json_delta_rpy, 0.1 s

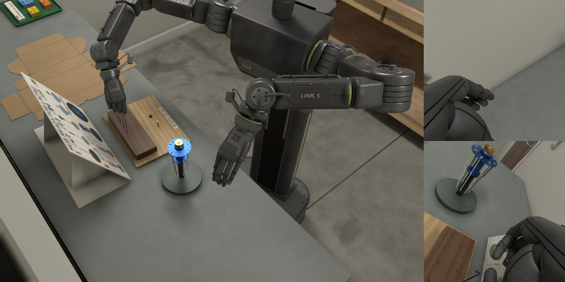R 452 -342 163, 0 1 -100, 56 83 0, 5, tips 14 27 90, 15 52 92, 5 36 62, -8 34 55, -18 33 50. L 546 158 347, 0 0 -100, -100 0 0, 81, tips 13 10 103, 18 -89 104, 3 -90 105, -11 -90 102, -24 -88 86. Base. Camera 1061 493 1155, -52 -39 -76, -60 80 0

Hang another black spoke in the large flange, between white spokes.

{"right": {"position": {"x": -0.3, "y": 0.7, "z": -6.6}}}
